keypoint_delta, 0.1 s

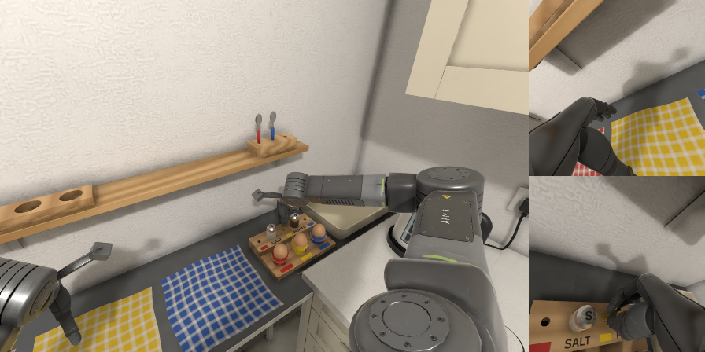R 63 527 612, 0 100 0, -7 0 100, 0, tips 15 38 124, 24 52 125, 6 53 125, -10 43 56, -22 42 51. L -383 464 262, 0 100 0, 75 0 -66, 96, tips 15 12 123, 21 -106 124, 4 -106 125, -13 -107 122, -28 -104 102. Base. Head -49 30. Camera 599, 0 50 87, 100 0 0

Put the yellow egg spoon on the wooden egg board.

R500504500500499496500499505t500506498i499497499m500496498r500500500l501500500 B500500500
